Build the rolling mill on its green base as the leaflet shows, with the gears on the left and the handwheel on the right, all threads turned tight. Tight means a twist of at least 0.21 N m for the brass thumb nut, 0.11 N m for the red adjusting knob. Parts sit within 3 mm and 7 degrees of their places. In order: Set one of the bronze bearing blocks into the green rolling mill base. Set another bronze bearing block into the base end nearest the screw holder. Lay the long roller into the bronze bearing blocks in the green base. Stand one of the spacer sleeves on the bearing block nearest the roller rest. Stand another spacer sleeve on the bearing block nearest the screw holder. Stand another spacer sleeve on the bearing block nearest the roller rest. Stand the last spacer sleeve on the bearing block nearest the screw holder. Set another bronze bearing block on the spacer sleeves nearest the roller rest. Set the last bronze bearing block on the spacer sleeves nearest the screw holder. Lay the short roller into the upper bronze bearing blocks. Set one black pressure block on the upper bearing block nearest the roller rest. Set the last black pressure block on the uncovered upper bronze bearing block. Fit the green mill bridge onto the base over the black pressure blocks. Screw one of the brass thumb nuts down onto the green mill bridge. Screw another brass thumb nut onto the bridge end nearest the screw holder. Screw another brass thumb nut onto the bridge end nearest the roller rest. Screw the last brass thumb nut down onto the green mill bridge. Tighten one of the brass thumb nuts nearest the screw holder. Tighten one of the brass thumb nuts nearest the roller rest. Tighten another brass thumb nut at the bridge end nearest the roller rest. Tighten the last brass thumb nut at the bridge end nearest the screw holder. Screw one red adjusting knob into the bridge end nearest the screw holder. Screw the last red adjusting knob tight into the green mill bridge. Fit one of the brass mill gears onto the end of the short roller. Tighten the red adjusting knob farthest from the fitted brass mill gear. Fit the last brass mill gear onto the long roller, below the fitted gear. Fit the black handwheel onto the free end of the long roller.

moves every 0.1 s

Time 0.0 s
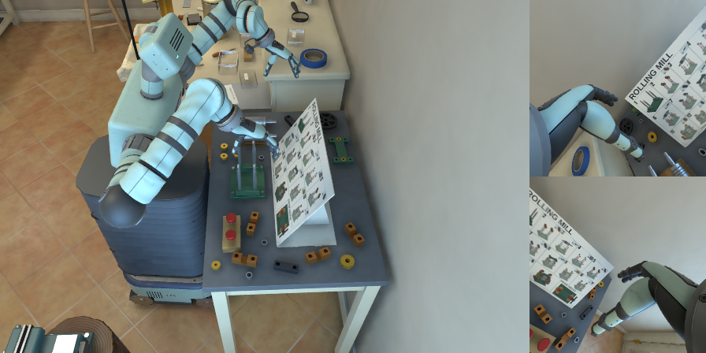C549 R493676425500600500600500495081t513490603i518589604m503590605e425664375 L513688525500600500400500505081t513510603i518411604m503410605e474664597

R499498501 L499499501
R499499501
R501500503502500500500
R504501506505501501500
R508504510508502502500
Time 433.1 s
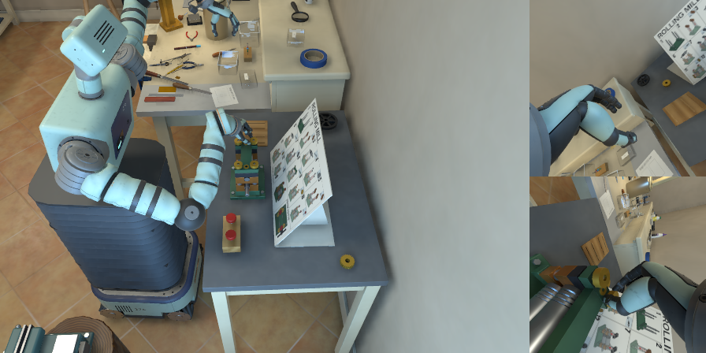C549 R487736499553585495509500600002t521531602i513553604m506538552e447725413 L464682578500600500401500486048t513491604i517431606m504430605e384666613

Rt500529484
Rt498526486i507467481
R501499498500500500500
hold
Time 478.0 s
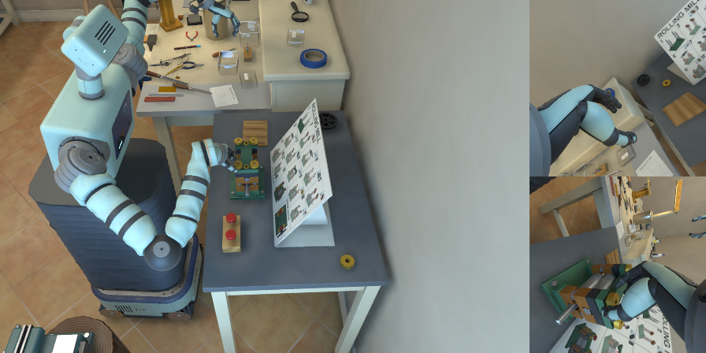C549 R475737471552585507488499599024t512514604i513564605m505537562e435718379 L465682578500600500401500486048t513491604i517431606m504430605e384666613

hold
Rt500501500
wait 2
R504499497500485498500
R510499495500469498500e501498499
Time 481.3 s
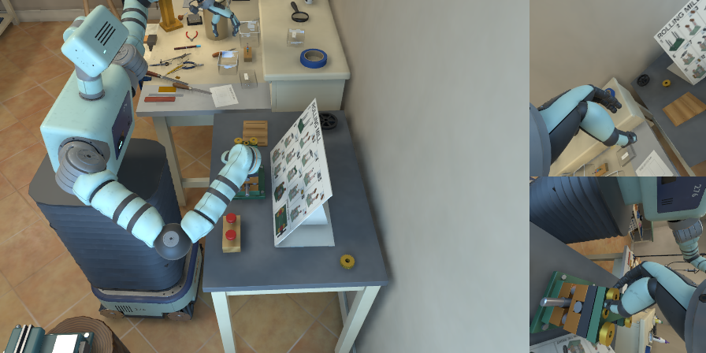C549 R477737470530585543418501557010t514524604i514557605m505537559e441716385 L465682577500600500401500486048t513491604i517431606m504430605e384666613

hold
Rm500500497
hold
R499498501500502500500
R499498501500508500500m500500498
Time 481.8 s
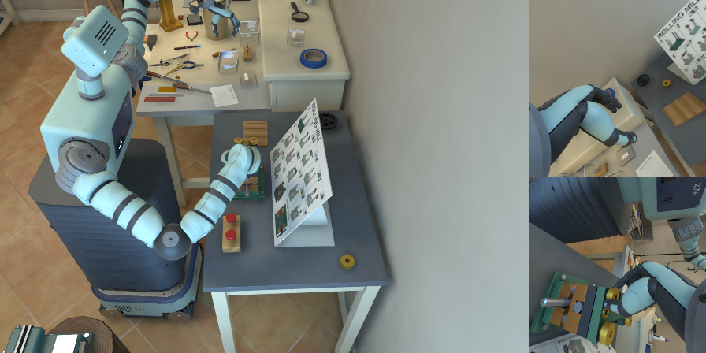C549 R477737470531585542419500559010t514524604i514557605m505537555e441716385 L465682577500600500401500486048t513491604i517431606m504430605e384666613

R498499501500515500500
R498498502500518499500
R499498502500519499500m500501498
R499498503501519500500
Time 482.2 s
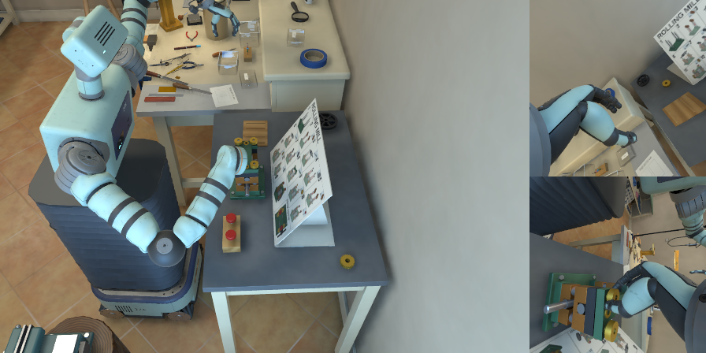C549 R477737470542585532438501578011t511524604i515556604m505538553e438717381 L465682577500600500401500486048t513491604i517431606m504430605e384666613

R500498503501518500500
R501498502500511500500t508537481i504467483
R502498502500505499500
R502498501500502499500
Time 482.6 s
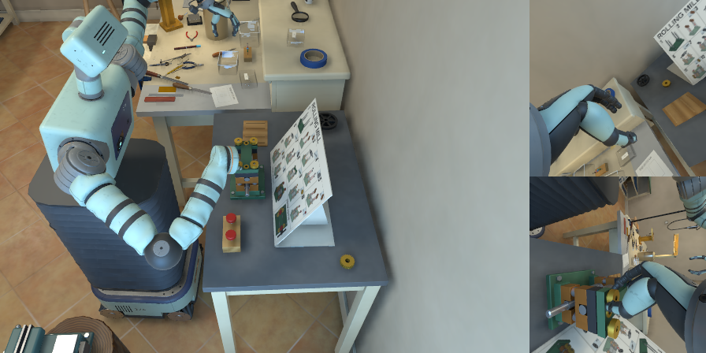C549 R476737470545585527448500586011t509523604i515554604m505538552e436717379 L465682577500600500401500486048t513491604i517431606m504430605e384666613

R502498501t511537481i504468484
R502498501500502499500
R502498502500509499500
R501498502500515499500
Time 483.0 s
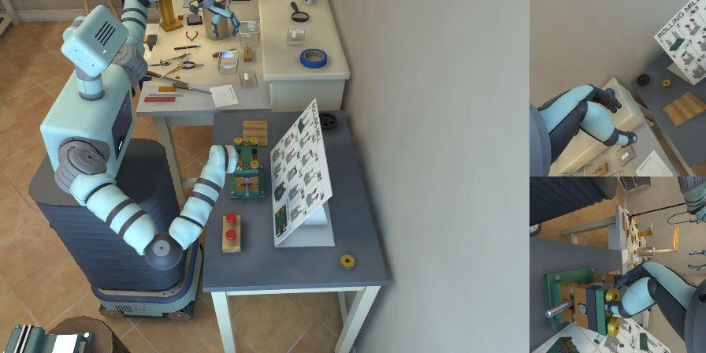C549 R477737471547585524455500589012t511523604i514555605m505538552e436717379 L465682578500600500401500486048t513491604i517431606m504430605e384666613

R499498500500511499500
hold
hold
R500498500500509500500
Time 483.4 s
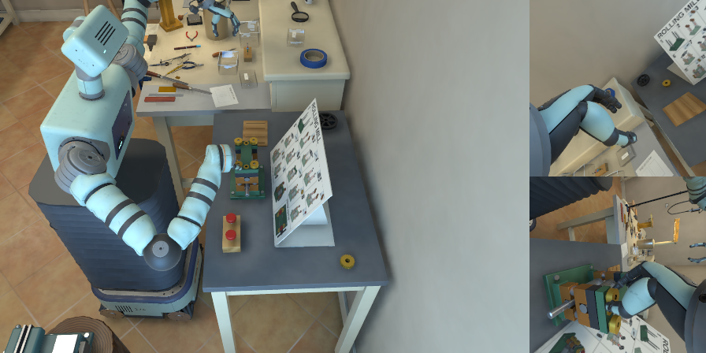C549 R477737470549585521461500592012t510523604i514555605m505538552e435717378 L465682578500600500401500486048t513491604i517431606m504430605e384666613

R500498501500516500500
R500498500500512500500t512537480
hold
hold
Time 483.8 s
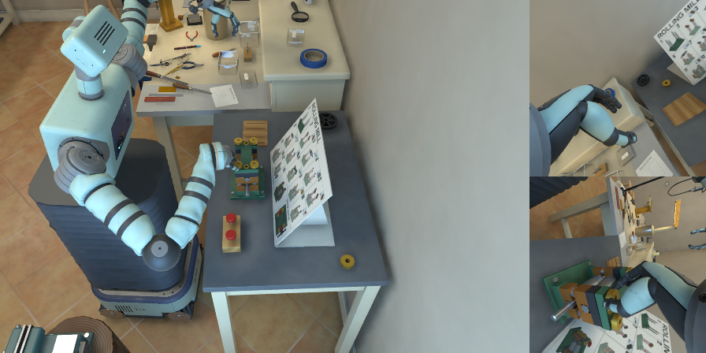C549 R476737470551585514474500597010t517524604i514555605m505538552e435716378 L465682577500600500401500486048t513491604i517431606m504430605e384666613

R502499500
R501499499500500500500t498529485i506468483
Rt494524487i506467481
R503499495t495507499i506470482
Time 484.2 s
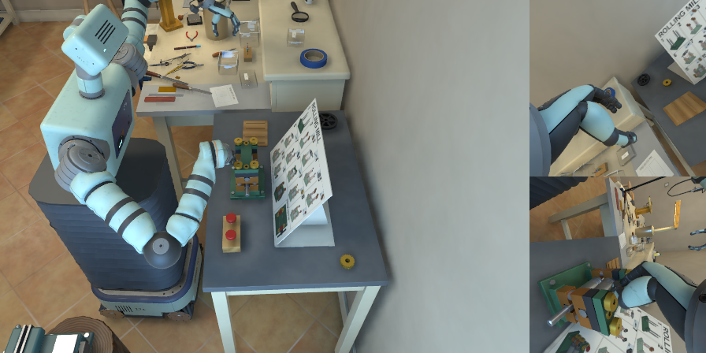C549 R476737472550585514474500597000t522552592i514547603m505538552e436716378 L465683579500600500401500486048t513491604i517431606m504430605e384666613

hold
Rt495506497i506471482
Rt495507496
Ri507469481
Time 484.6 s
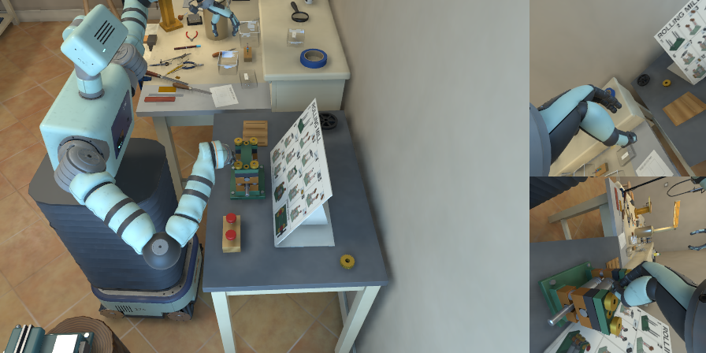C549 R476737472550585514474499597000t521553593i514548604m505538552e435716378 L465682578500600500401500486048t513491604i517431606m504430605e385666613

Rt496505497
Rt496504498i506471482
Rt494493504i503483491m500500502
Rt494474510i500504499m500499506
Rt493463511i497516501m500499508
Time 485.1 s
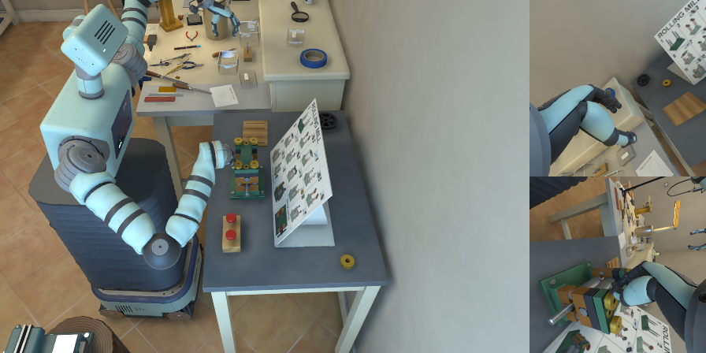C549 R476737472550585514474499597000t523549595i516550604m505537555e435716378 L465682578500600500401500486048t513491604i517431606m504430605e385666613

Rt492464510i496517501m500499507
Rt490460508m500500502
Rt488456507i500504500m500500502
Rt486452505m500500502
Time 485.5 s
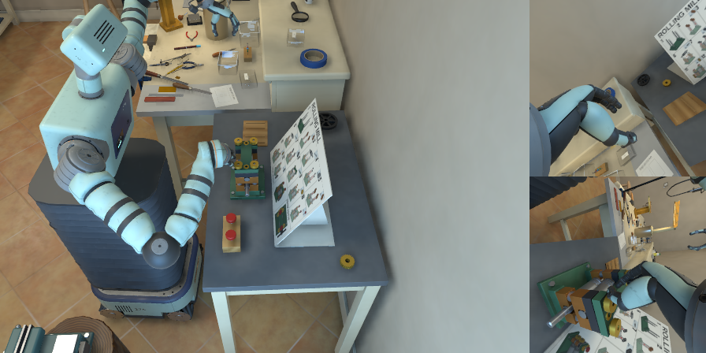C549 R475736473550585514474499597000t522541598i512566605m505537561e436716378 L464682578500600500401500486048t513491604i517431606m504430605e385666613

Rt484448503i501498500
Rt483448502
Rt482450501
Rt481452500i500499500
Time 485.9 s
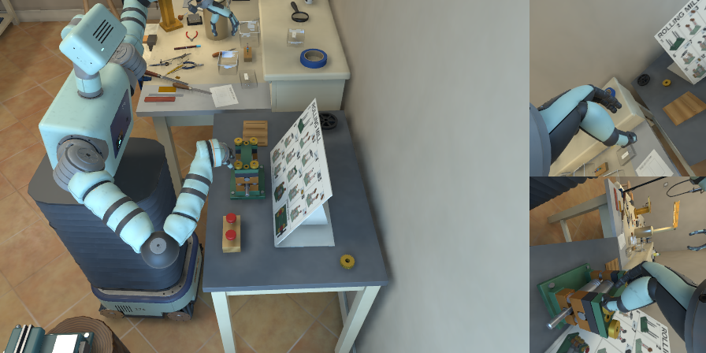C549 R474736472550585514474499597010t522528602i513565605m505536562e435716378 L464682578500600500401500486048t513491604i517431606m504430605e385665613

Rt490487498
Rt504515502
Rt508522503
hold
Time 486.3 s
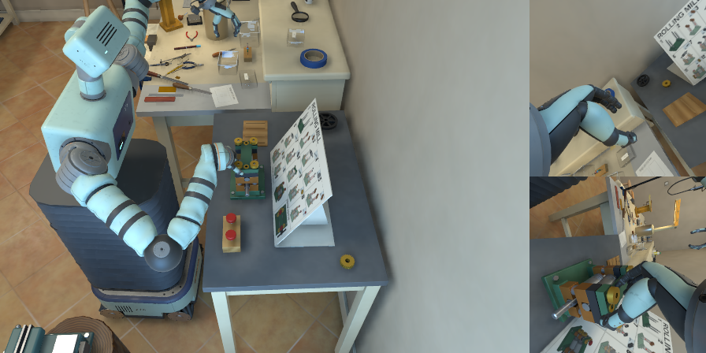C549 R477737470550585514475500597032t509506604i513564605m505536562e435716378 L465682577500600500401500486048t513491604i517431606m504430605e384666613

Rt503509500
R498499499500501499500
hold
hold
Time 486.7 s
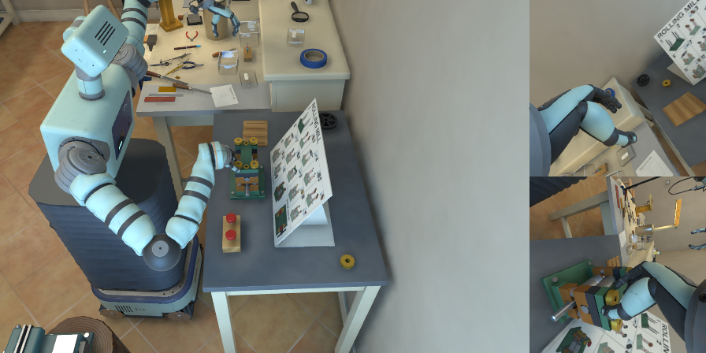C549 R476737471551585513475500597023t512515604i513564605m505536562e435716378 L465682577500600500401500486048t513491604i517431606m504430605e384666613

hold
R499482497499499500500t500497500i500502500
R499468491499498501500t500493500i500507500
R495477471498494505500
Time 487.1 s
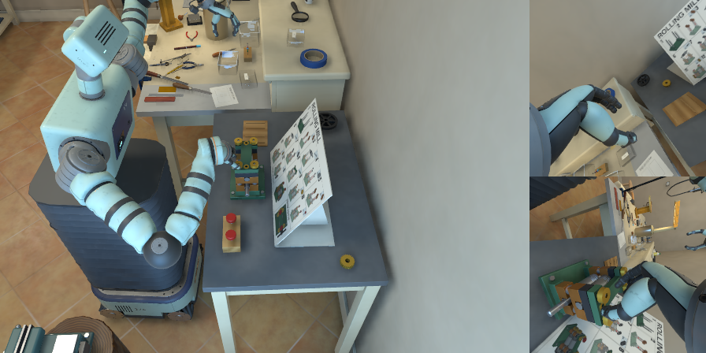C549 R476730469551585513474501597026t512513604i513566605m505536562e436711377 L465682578500600500401500486048t513491604i517431606m504430605e384666613

R492494451496490510500
R493510444496489516500
R497523445496490520500
R501531449495492522500
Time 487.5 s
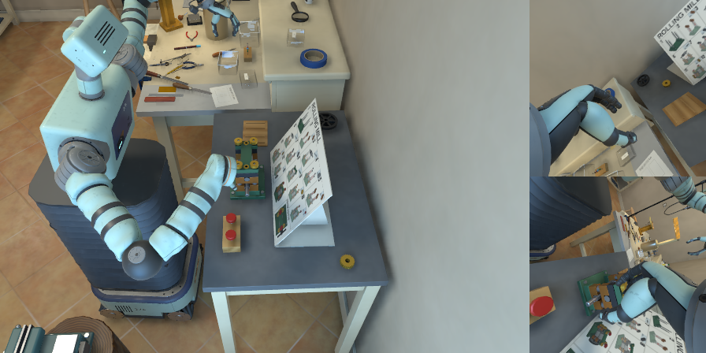C549 R473734447529595514459499591033t512509604i513571605m505536562e427705366 L465682577500600500401500486048t513491604i517431606m504430605e384666613

R503535453493494522500
R502532458492495518500
R500526462491496513500
R498521470492497508500
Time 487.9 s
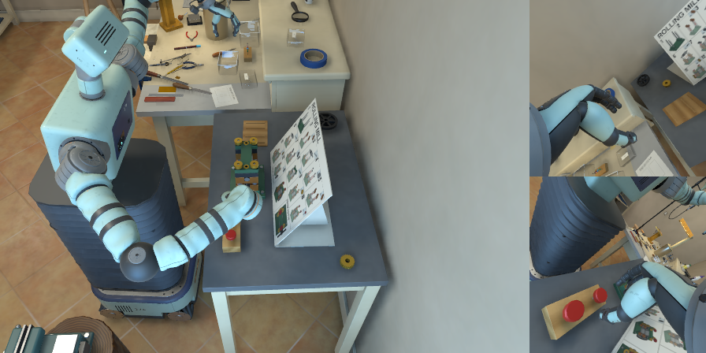C549 R474748428501600505453496588033t512508604i513571605m505536562e427706366 L465682577500600500401500486048t513491604i517431606m504430605e384666613

R497517478493497505500
R498512487
R499507494498500501500
R499503498
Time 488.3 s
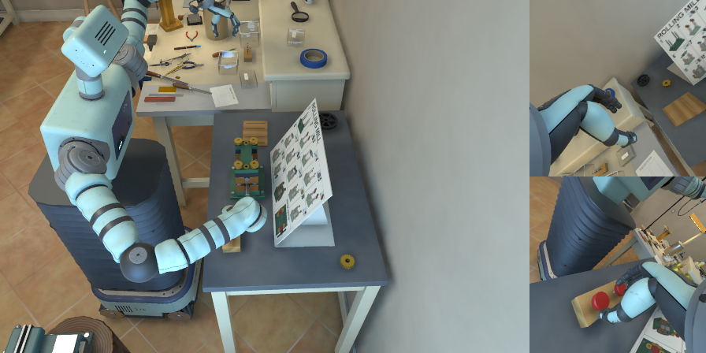C549 R473754421496600499451499587033t512508604i513571605m505536562e427707366 L465682577500600500401500486048t513491604i517431606m504430605e384666613

hold
hold
hold
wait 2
R501499500
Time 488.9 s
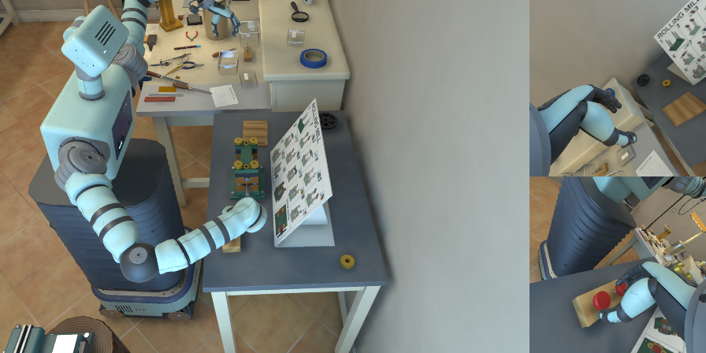C549 R473754421496600499451499587033t512508604i513571605m505536562e427707366 L465682577500600500401500486048t513491604i517431606m504430605e384666613

hold
hold
hold
R499509499499500499500
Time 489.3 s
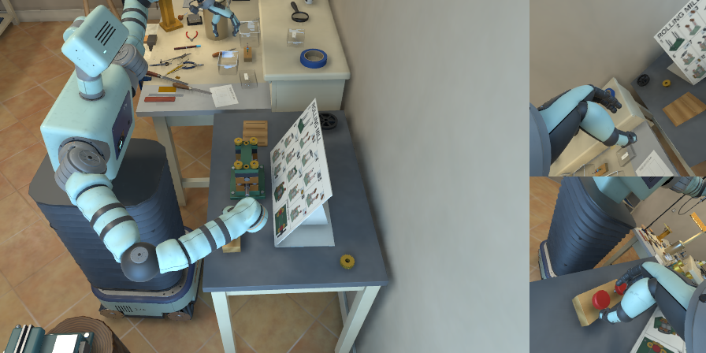C549 R474754421496600499451499587033t512508604i513571605m505536562e427707366 L465682577500600500401500486048t513491604i517431606m504430605e384666613

R499519499499500498500
R499517500
R499510500
hold
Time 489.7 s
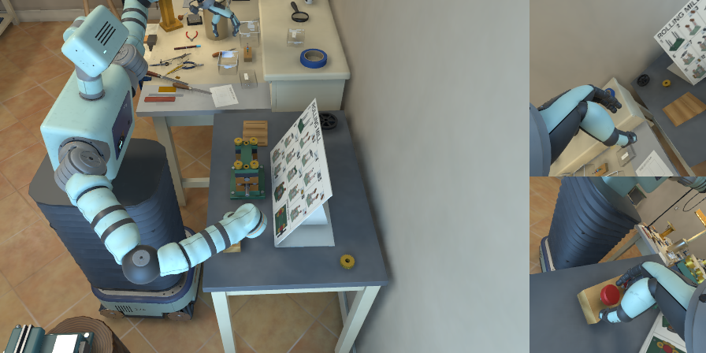C549 R474762421498600498451501587033t512508604i513571605m505536563e426711367 L465682577500600500401500486048t513491604i517431606m504430605e384666613

hold
hold
R499499500t501506500i500494500
hold
Rt500506500
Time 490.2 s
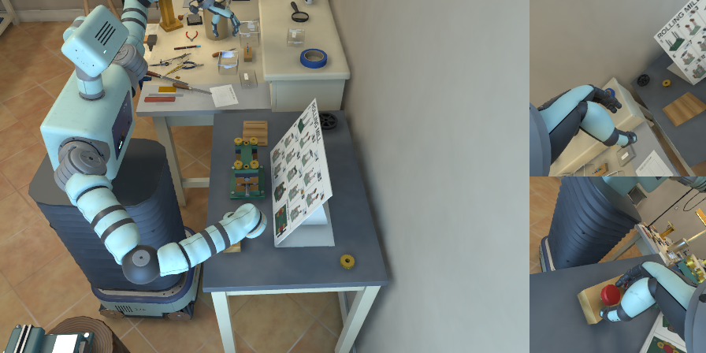C549 R474762421498600498451501587027t513512604i513566605m505536562e426711367 L465682577500600500401500486048t513491604i517431606m504430605e384666613

Rt500504500i500495500
Rt500504500i500495500
Rt500504500
Rt500504500i500496500
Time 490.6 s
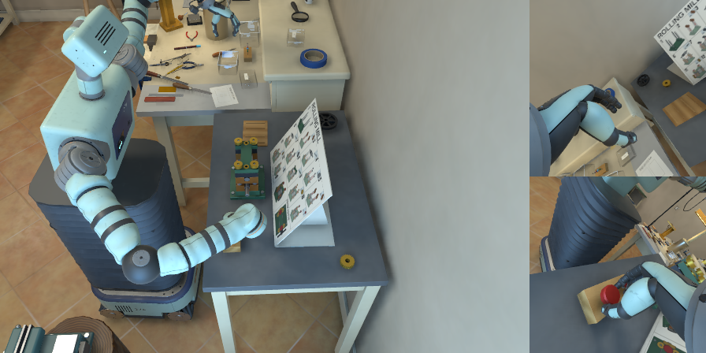C549 R474762421498600498451501587020t513517605i513561605m505536562e426711367 L465682577500600500401500486048t513491604i517431606m504430605e384666613

Rt500504500i500496500
Rt500502500i500498500
Rt501507499i501493499m500500498
Rt501512497i502488497m500500497
Rt501513497i502487497
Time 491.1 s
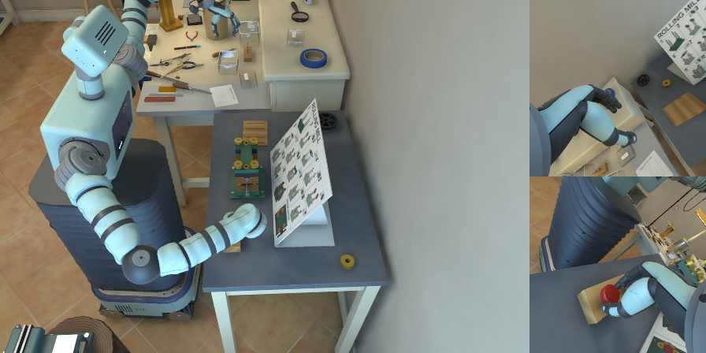C549 R474762421498600498451501587017t513519605i513560605m505536561e426711367 L465682577500600500401500486048t513491604i517431606m504430605e384666613

Rt501515496i502485496m500500497
hold
Rt501515496i501485496m500500497
Ri501484496
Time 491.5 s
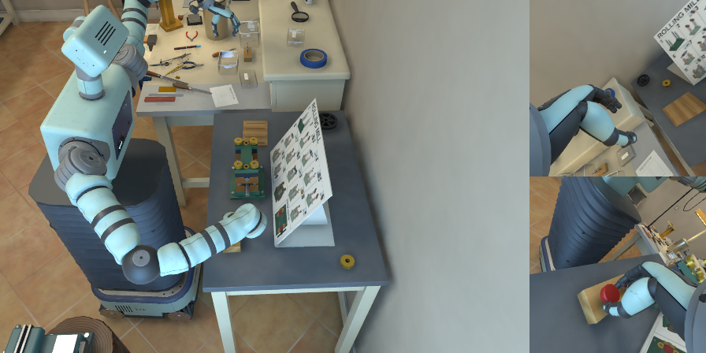C549 R474762421498600498451501587016t513520604i513560605m505537557e426711367 L465682577500600500401500486048t513491604i517431606m504430605e384666613

Rt501515496m500500497
R499492500t501516496i502483496
R499480500m500500498
R500469503m500501498
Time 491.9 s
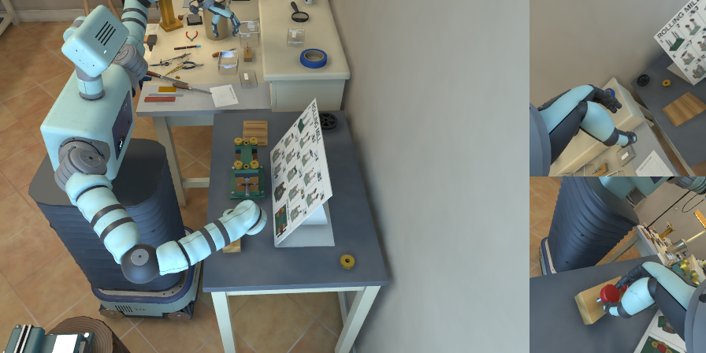C549 R474758421498600498451501587016t513520604i512559605m505537555e426709366 L465682577500600500401500486048t513491604i517431606m504430605e384666613

R502460509500501499500t501517495
R505459521500503498500t501519494i503481494
R510463536500504497500t501519495
R512467546498503495500
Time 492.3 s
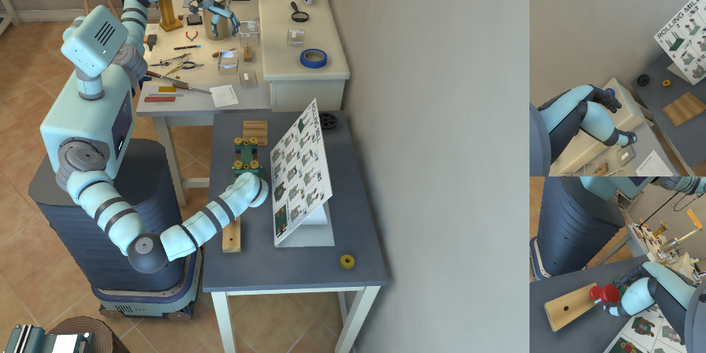C549 R477742430501600497454503589016t513520604i513559605m505538553e432701369 L465682577500600500401500486048t513491604i517431606m504430605e384666613

R512469549496502493500
R511469549496500493500
R509469548496497494500
R507472545498496498500
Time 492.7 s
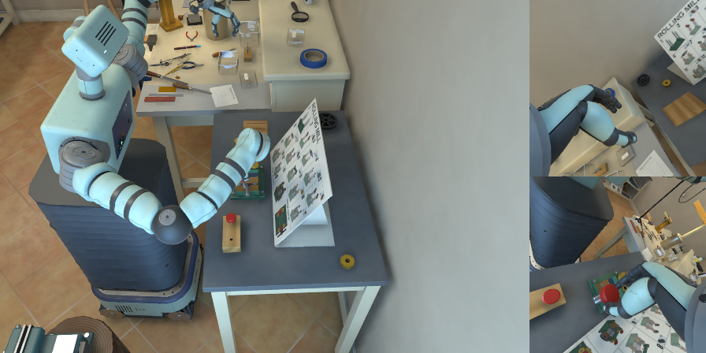C549 R483727455511599490454514588016t513520604i513559605m505538553e444694383 L465682578500600500401500486048t513491604i517431606m504430605e384666613

R507478541502497503500
R506485535505498507500
R504492527506499508500
R503498518505500506500
